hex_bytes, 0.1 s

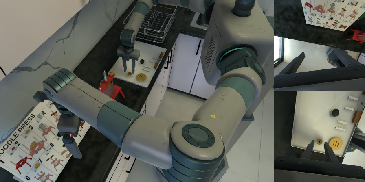R -47 982 983, 0 100 0, 95 0 -31, 42. L -183 661 348, 0 100 0, 6 0 100, 128. Camera 1891, 0 77 64, 100 0 0

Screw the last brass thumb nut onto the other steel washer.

800800800800800800AB1800800800800800800000
